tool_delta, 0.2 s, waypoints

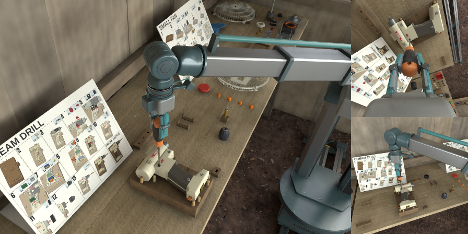R -13 663 679, 0 100 0, 57 0 -82, 31. Base. Camera 920, 3 67 74, 100 -5 0

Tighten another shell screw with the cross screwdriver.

R500500496500499489491 B500500500
